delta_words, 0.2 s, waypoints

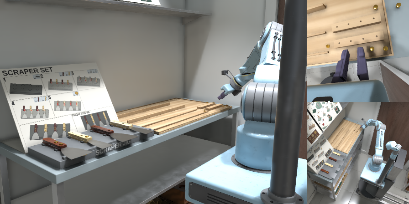R 356 289 1543, -54 71 45, 64 1 77, 18. Base. Camera 363, 0 20 98, 100 0 0

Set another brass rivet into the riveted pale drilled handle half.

R right 32 down 25 away 32 tipaway 0
